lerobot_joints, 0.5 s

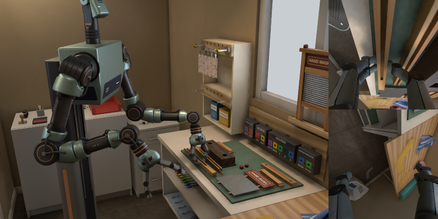R joints -24 16 132 0 -72 0, 420 -306 178, 60 -14 -79, 79 24 56, 126, tips 0 -80 142, 12 79 144, -12 79 144. L joints 9 3 81 21 -79 -151, 512 187 35, 19 -31 -93, 86 52 0, 15, tips 0 14 144, 12 -18 146, -12 -18 146. Torso joints 866. Base. Camera 629 -1334 803, -19 94 -30, 98 19 -3
{"right_j1.pos": -24.1, "right_j2.pos": 16.1, "right_j3.pos": 132.0, "right_j4.pos": 0.1, "right_j5.pos": -71.7, "right_j6.pos": -0.1, "right_grip.pos": 100, "right_thumb_x.pos": 0.0, "right_thumb_y.pos": -80.0, "right_thumb_z.pos": 142.4, "right_index_x.pos": 11.5, "right_index_y.pos": 78.8, "right_index_z.pos": 144.3, "right_middle_x.pos": -11.5, "right_middle_y.pos": 78.8, "right_middle_z.pos": 144.3, "left_j1.pos": 9.2, "left_j2.pos": 3.1, "left_j3.pos": 80.8, "left_j4.pos": 21.4, "left_j5.pos": -79.3, "left_j6.pos": -151.2, "left_grip.pos": 12, "left_thumb_x.pos": 0.0, "left_thumb_y.pos": 14.5, "left_thumb_z.pos": 144.2, "left_index_x.pos": 11.5, "left_index_y.pos": -17.7, "left_index_z.pos": 146.0, "left_middle_x.pos": -11.5, "left_middle_y.pos": -17.6, "left_middle_z.pos": 146.1, "t1.pos": 866.5, "forward.pos": 0.0, "left.pos": 0.0, "turn_left.pos": 0.0}

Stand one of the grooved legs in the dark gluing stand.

{"right_j1.pos": -24.1, "right_j2.pos": 16.1, "right_j3.pos": 132.0, "right_j4.pos": 0.1, "right_j5.pos": -71.7, "right_j6.pos": -0.1, "right_grip.pos": 100, "right_thumb_x.pos": 0.0, "right_thumb_y.pos": -79.6, "right_thumb_z.pos": 143.1, "right_index_x.pos": 11.5, "right_index_y.pos": 79.1, "right_index_z.pos": 144.2, "right_middle_x.pos": -11.5, "right_middle_y.pos": 79.1, "right_middle_z.pos": 144.2, "left_j1.pos": 8.8, "left_j2.pos": 3.8, "left_j3.pos": 91.1, "left_j4.pos": 23.6, "left_j5.pos": -87.0, "left_j6.pos": -139.8, "left_grip.pos": 0, "left_thumb_x.pos": 0.0, "left_thumb_y.pos": -19.6, "left_thumb_z.pos": 121.6, "left_index_x.pos": 11.5, "left_index_y.pos": 13.4, "left_index_z.pos": 131.0, "left_middle_x.pos": -11.5, "left_middle_y.pos": 13.3, "left_middle_z.pos": 131.2, "t1.pos": 866.5, "forward.pos": -0.1, "left.pos": 0.0, "turn_left.pos": 0.0}
